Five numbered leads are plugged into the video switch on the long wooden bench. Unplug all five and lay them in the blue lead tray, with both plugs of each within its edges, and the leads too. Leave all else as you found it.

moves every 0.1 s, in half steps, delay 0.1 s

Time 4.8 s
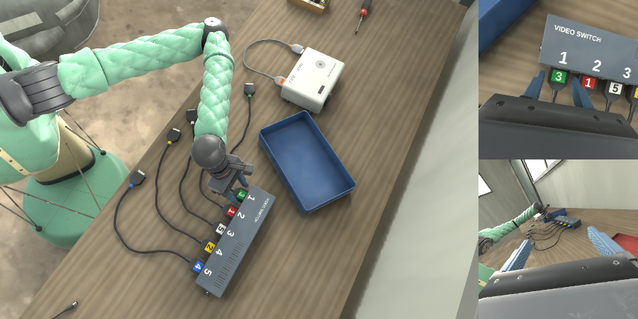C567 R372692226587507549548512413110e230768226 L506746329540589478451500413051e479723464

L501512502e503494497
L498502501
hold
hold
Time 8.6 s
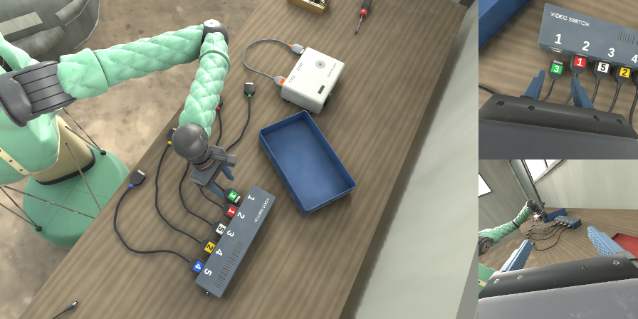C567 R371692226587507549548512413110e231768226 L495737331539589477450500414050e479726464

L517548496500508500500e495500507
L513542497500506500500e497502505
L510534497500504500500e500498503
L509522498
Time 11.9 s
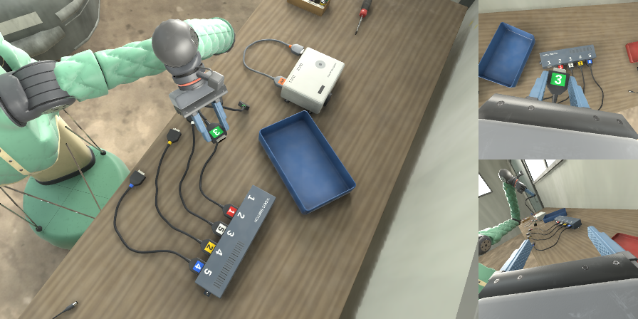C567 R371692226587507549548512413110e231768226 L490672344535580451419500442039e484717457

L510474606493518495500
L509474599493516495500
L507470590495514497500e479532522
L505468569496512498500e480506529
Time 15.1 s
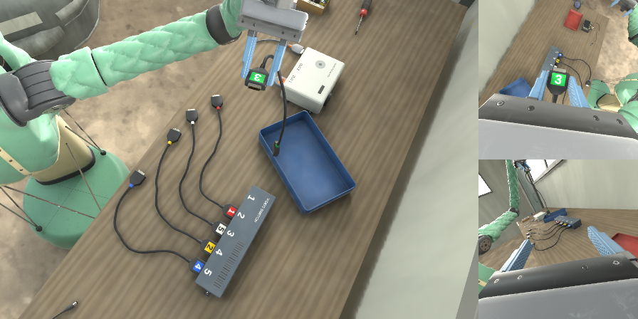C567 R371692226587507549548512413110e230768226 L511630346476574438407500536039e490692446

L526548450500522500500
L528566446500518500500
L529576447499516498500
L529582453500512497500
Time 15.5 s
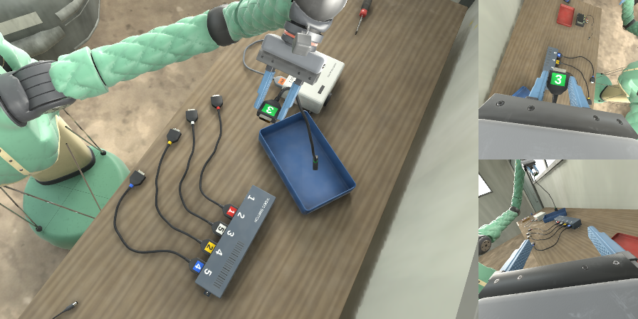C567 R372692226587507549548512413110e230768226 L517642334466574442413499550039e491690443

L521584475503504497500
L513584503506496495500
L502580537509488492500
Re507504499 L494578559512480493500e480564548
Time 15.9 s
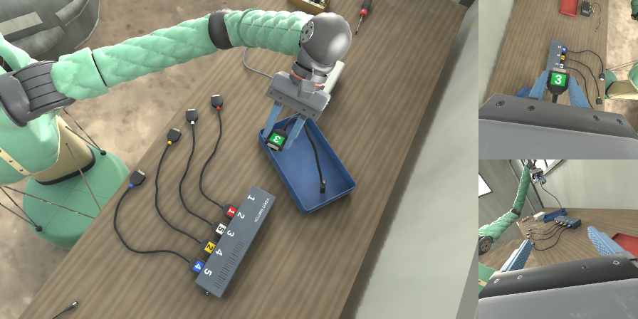C567 R372692226587507549548512413110e230768226 L522661331467577445414500551039e490695445

L490578570513476494500
L490586576518472493500
L490584579515472493500
L489578571515474493500
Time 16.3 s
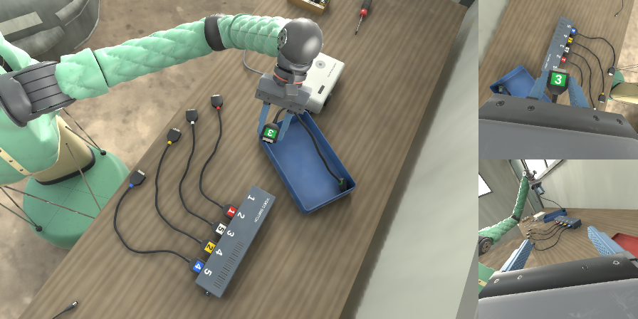C567 R371692226587507549548512413110e230768226 L521676343479583448407500537039e485711457

L490580573515474496500e461560550
L492580572516474497500e456554554
L492578572516476497500
L494574568516476497500
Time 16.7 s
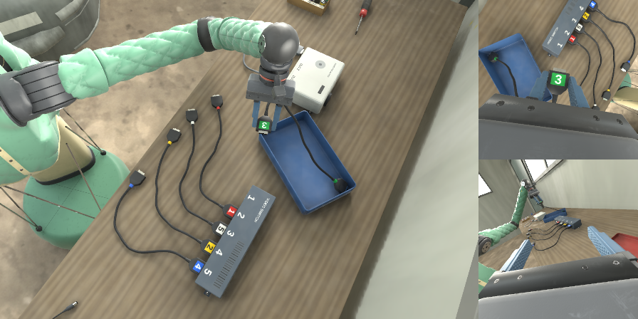C567 R372692226587507549548512413110e231768226 L519696360493589455401500517039e476725468

L501564551514472499500
L513548528513470500500
L530528499510468500500
L544510472507466499500
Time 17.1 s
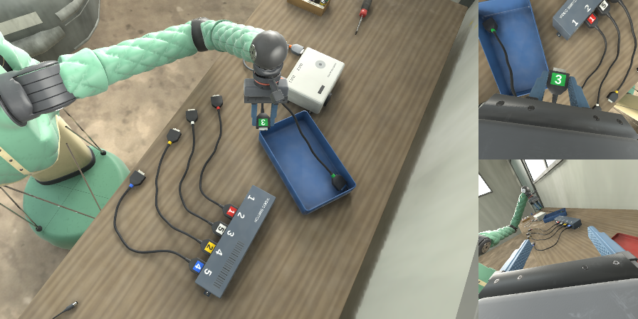C567 R371692226587507549548512413110e230768226 L520708369500593462400500499039e469734476

L553498454506464501500e534450472
L556494449506464501500e537446467
L556492449504464499500e539444460
L555492450504464499500e537450459
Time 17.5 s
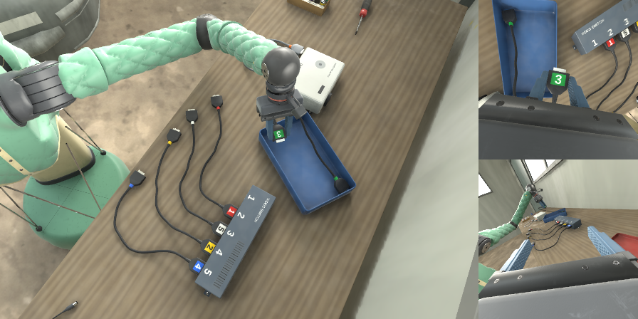C567 R372692226587507549548512413110e231768226 L533710359509595469404500471039e474725471

L548504458502468499500e529460466
L541520468502472499500e519470476
L533542486499478498500e505498493
L522558498496484498500e496524501
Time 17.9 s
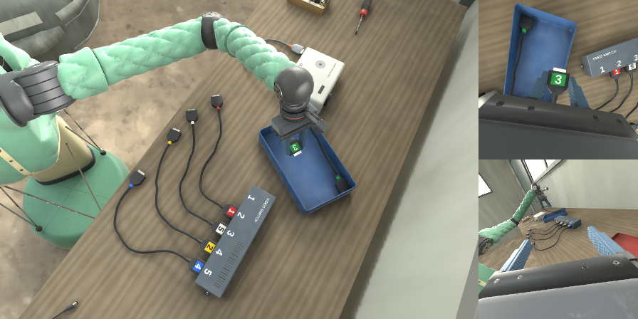C567 R372692226587507549548512413110e230768226 L542712352515595473412500452039e480718465

L515572506495488497500
L514578507495490494500
L512580508496490495500
L512576508495490497500
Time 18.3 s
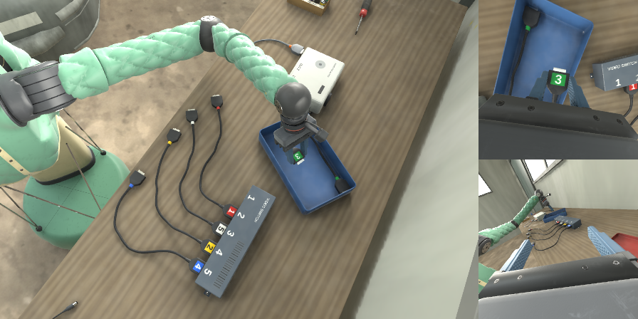C567 R371692226587507549548512413110e230768226 L547729352520594472418501443039e477724467

L512570508495490497500
L511562507496492495500e486532509
L507544505497494497500e491528502
L503524503
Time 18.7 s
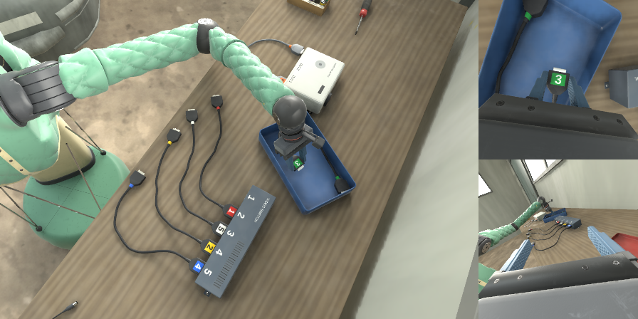C567 R371692226587507549548512413110e230768226 L549744353524593471422501437039e473731471

L500510503
hold
hold
hold
hold
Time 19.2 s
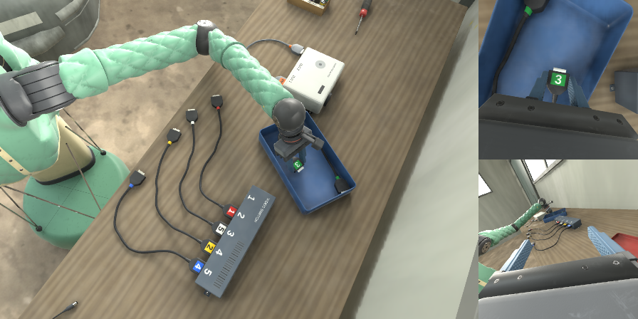C567 R372692226587507549548512413110e230768226 L550747354524593471423500436039e472733471

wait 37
L498496501500498500517
hold
L497496500499500498500
hold
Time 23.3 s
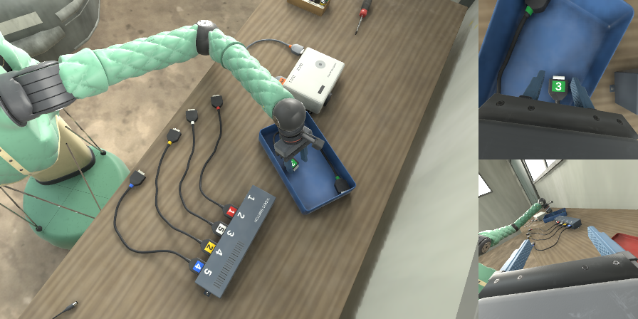C567 R372692226587507549548512413110e230768226 L550747354525593471423500436056e472733471

L498492501
L498478501
L497458500
L497434500
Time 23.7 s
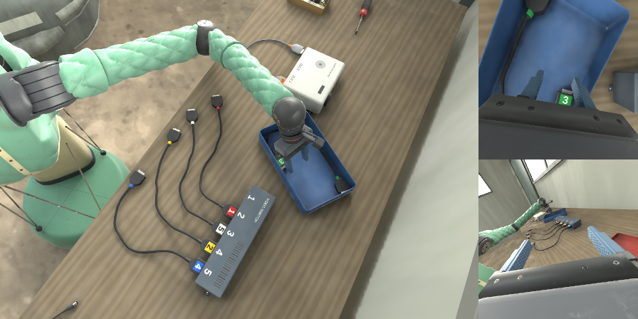C567 R372692226587507549548512413110e230768226 L550745354525592471423500436056e472733471

L494416499500498500500
L482412491500494500500
L464418478499490498500
L440448462497488497500e517472483
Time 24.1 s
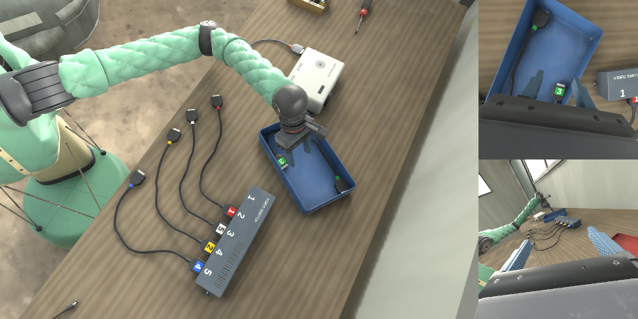C567 R372692226587507549548512413110e230768226 L549731353525592471424500435056e475730468

L421480448497486497500e512476490
L410498442499484498500e514478486
L410498442497484500497e516476484
L408498441496484498500e518470480
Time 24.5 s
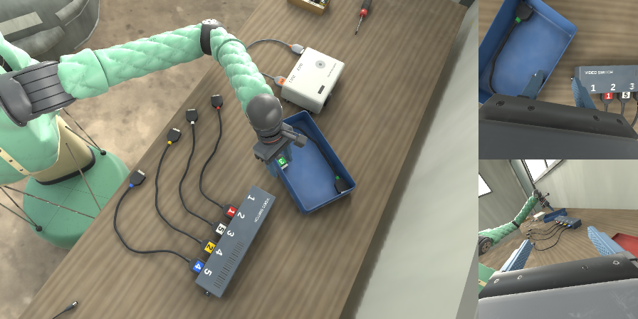C567 R371692226587507549548512413110e230768226 L532725341531591473433501426056e478726466

L409498443497486497500e521464478
L408496441497486497500
L410496442496484498500
L409498440496484498500
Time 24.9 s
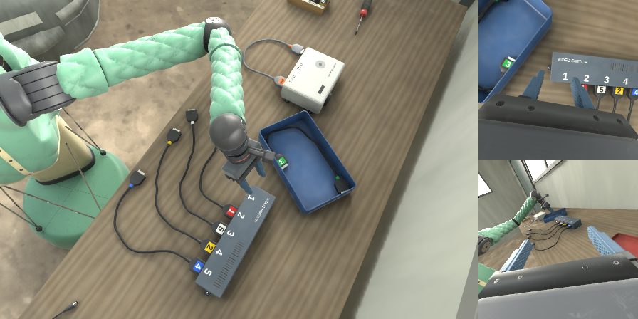C567 R371692226587507549548512413110e230768226 L516725331535590475440501420053e481720461

L413502445499486498500
L430518456499488498500
L453534471
L477538488498496501500
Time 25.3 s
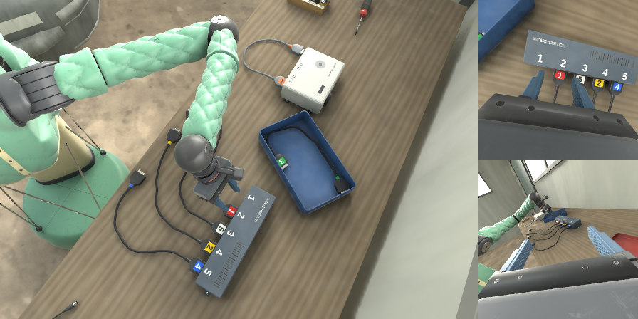C567 R371692226587507549548512413110e231768226 L497728318540589478450500413053e487710453

L490530498
L496514501
hold
hold
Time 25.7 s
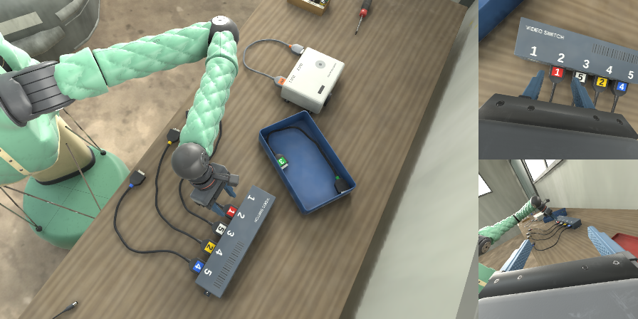C567 R372692226587507549548512413110e230768226 L496734317539589478451500413053e487710452

hold
L498496501
hold
hold
L500496503
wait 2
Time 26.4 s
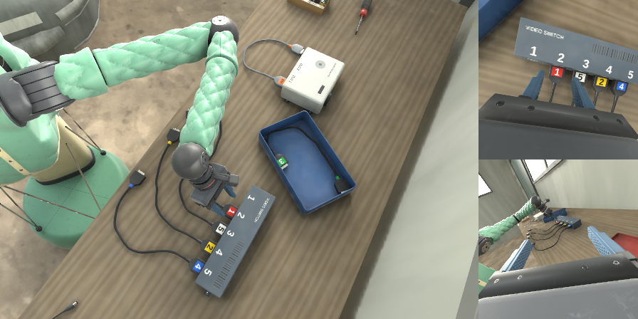C567 R372692226587507549548512413110e231768226 L496733317539589477451500413053e487710452

hold
L502514499
L505534496
L507546496500502500500
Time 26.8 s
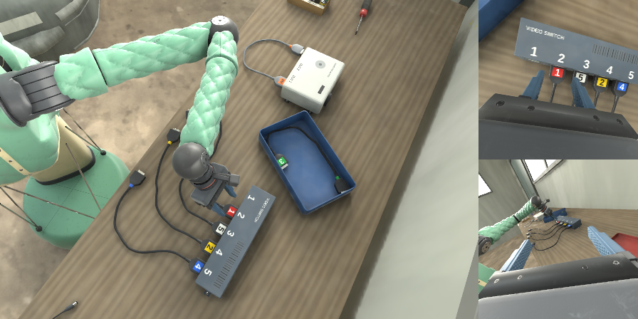C567 R372692226587507549548512413110e231768226 L496734317539589477451500413053e487710453

L507548496
L506544498
L505534496
L502522499
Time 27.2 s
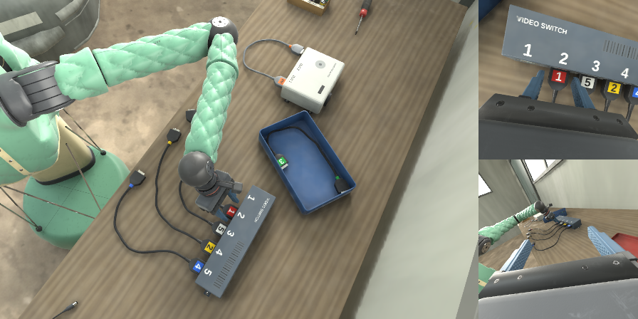C567 R372692226587507549548512413110e231768226 L498745316539589477450500413053e486712454

L500510500
L500502500502500499500
hold
hold
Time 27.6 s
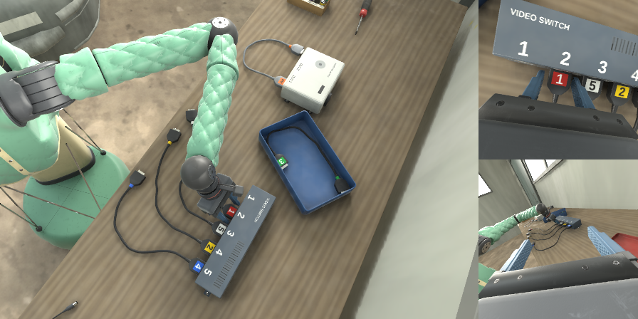C567 R371692226587507549548512413110e230768226 L499749316539589478450500413053e487712453

L497496503499500498460
L497496503499500498460
L498496501500500500460
L498496501500500500460
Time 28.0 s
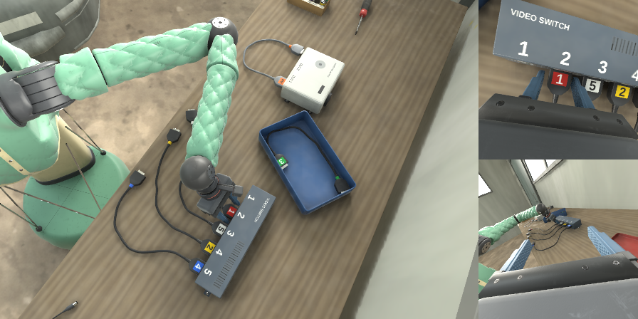C567 R372692226587507549548512413110e230768226 L499749316540589477450500413043e486712454

L498496501500500500490
L498496501500500500490
L498496501500500500490
L495496504
L489496506
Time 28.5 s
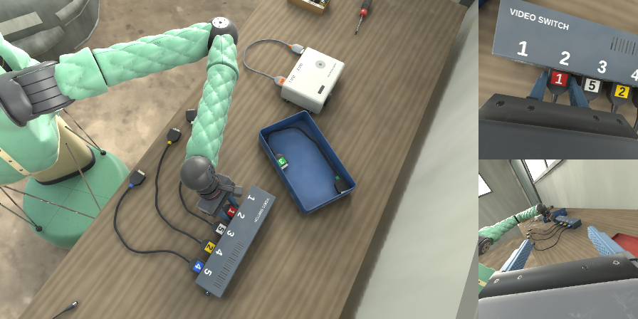C567 R372692226587507549548512413110e231768226 L499749316540589477450500413039e487712453

L480496511
L470494517
L463490521
L466480518
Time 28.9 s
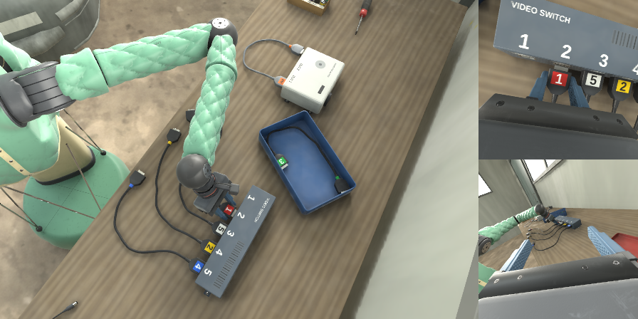C567 R372692226587507549548512413110e230768226 L496749318540589477450500413039e486713455

L476456512
L485430507
L489406506500502500500
L491392508499506498500
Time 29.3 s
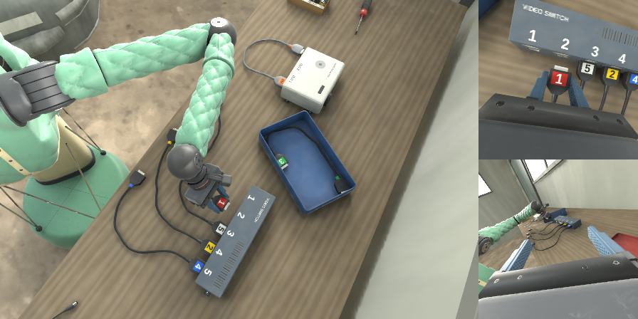C567 R372692226587507549548512413110e230768226 L491738320539589477450500413039e485714455

L495386509499512496500
L499386511498516494500
L500390513495520494500
L500390513495522494500
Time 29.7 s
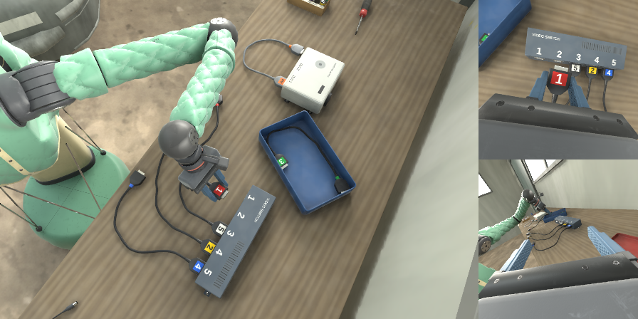C567 R371692226587507549548512413110e231768226 L491715322540587472442500419039e486713453

L502388512495522494500
L502386512495522494500e507468489
L500390513495522494500
L499388514495524494500
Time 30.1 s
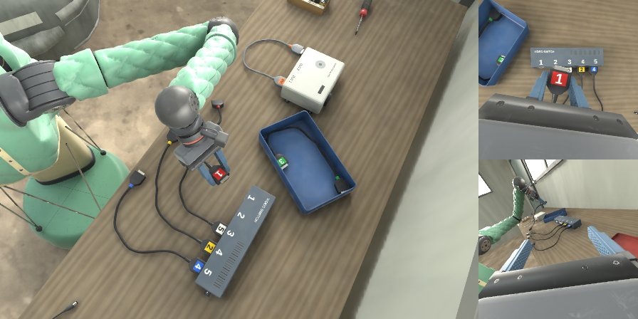C567 R372692226587507549548512413110e230768226 L491695324538585463431500428039e487710452

L499388514495522494500
L495396519495522494500
L481418534493522495500
L467438551493524495500
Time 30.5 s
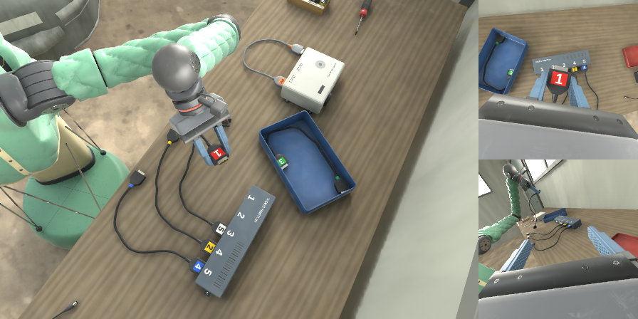C567 R372692226587507549548512413110e231768226 L491671328534581453419500442039e488705450

L452464571493524495500
L441480582492524496500e482558525
L435490587493522498500
L435490587496522498500
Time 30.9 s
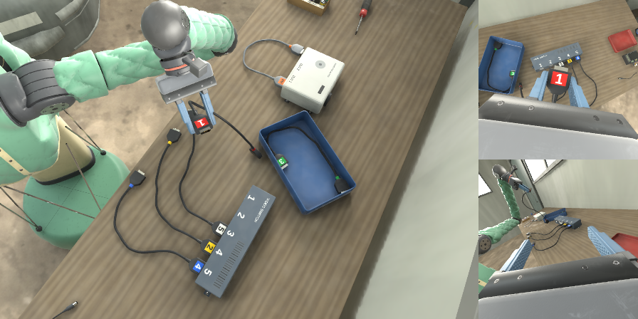C567 R372692227587507549548512413110e231768226 L481664343528577442410500457039e486714454

L440484581496522498500
L447480567496518498500
L464478545497512500500
L481478524
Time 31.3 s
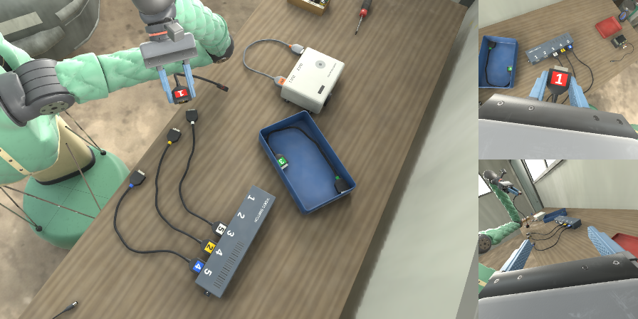C567 R372692226587507549548512413110e231768226 L470661359521574436405501470039e483725456

L489486509
L494492502
hold
hold
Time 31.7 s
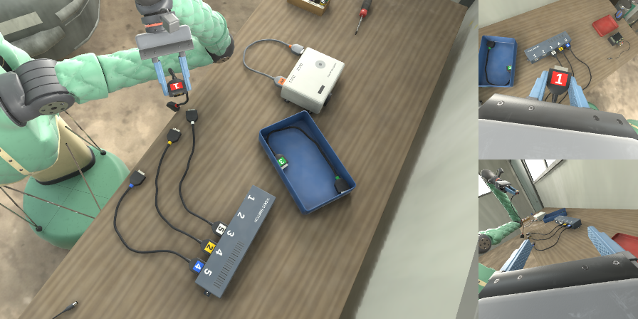C567 R372692226587507549548512413110e231768226 L468659360519574436404500471039e484725456

hold
hold
hold
hold
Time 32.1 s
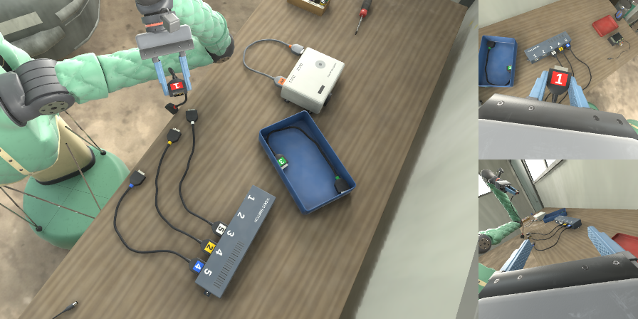C567 R372692226587507549548512413110e231768226 L468659360519574436404500471039e484725456

hold
hold
hold
hold
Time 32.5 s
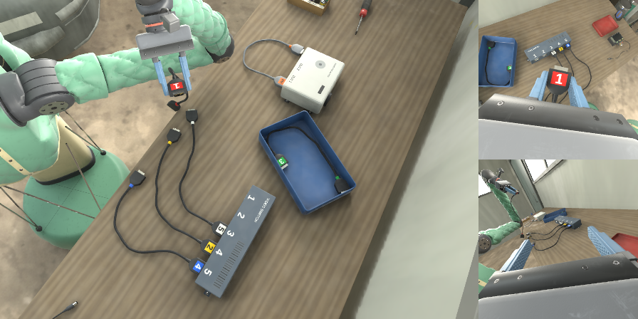C567 R372692226587507549548512413110e231768226 L468659360519574436404500471039e484725456

L484496506
L468496511
L451496519
L438496525
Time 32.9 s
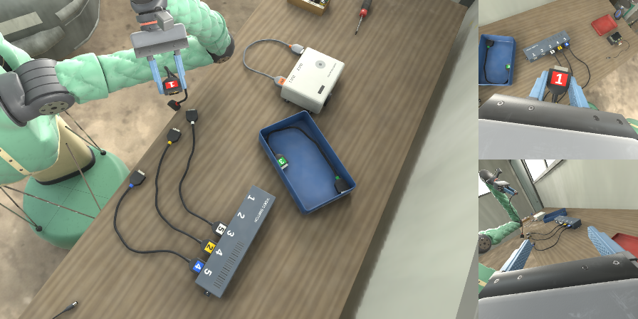C567 R372692226587507549548512413110e231768226 L464659362519574436404500471039e484724456

L429498527500502500500
L425498525e499486506
L429496524e501482504
L438496522
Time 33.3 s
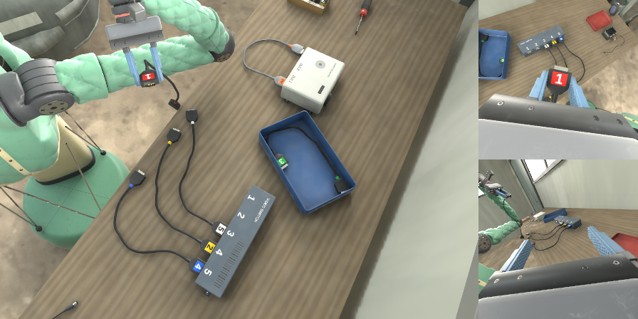C567 R372692226587507549548512413110e231768226 L452659366519574435404500472039e484723455

L457496517
L472498510
L484498506
hold
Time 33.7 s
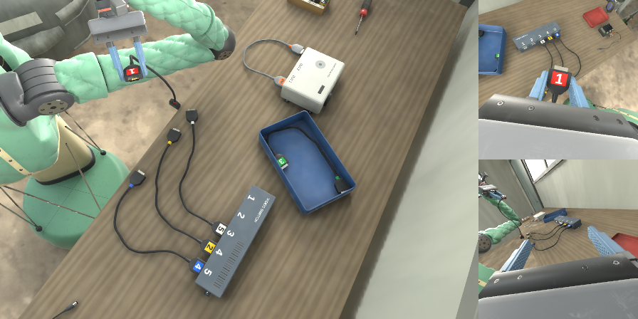C567 R372692226587507549548512413110e231768226 L443659370519574435404500472039e485720455

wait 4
L496496501
hold
L496496501
hold
hold
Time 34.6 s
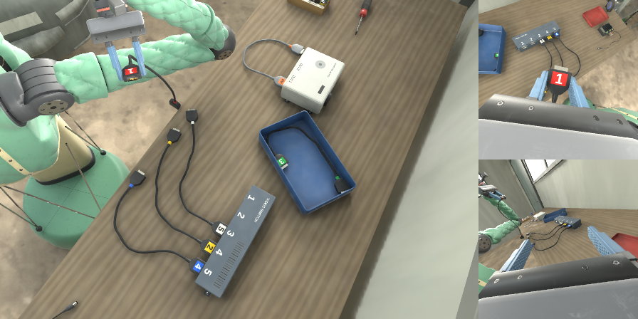C567 R371692226587507549548512413110e231768226 L442659370519574436404500472039e485720455

L497484500
L500470500
L506446495502504499500
L518428490502508499500
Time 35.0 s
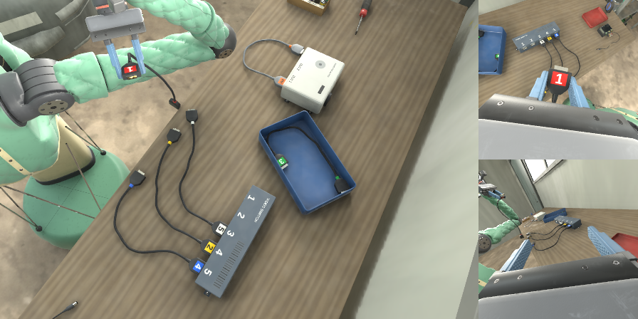C567 R372692226587507549548512413110e231768226 L443656370519574436404500472039e485717455

L530412483500512500500
L539412478499516498500
L542422476499518498500
L545442473499518498500
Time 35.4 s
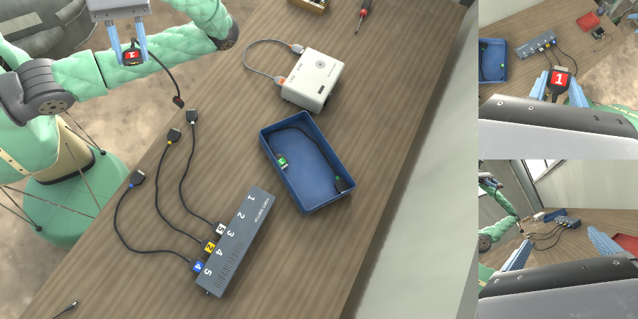C567 R371692226587507549548512413110e231768226 L448642367514575435402500479039e488704452

L554464468499522498500
L566482464500526500500
L577492458500530500500
L584496454499534498500
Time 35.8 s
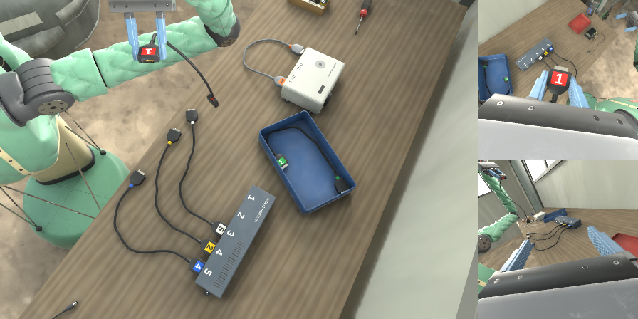C567 R371692226587507549548512413110e231768226 L461632359502574433400500497039e488700451

L587496452499534498500
L589496450499534498500
L587496452500534497500
L586496453500534497500
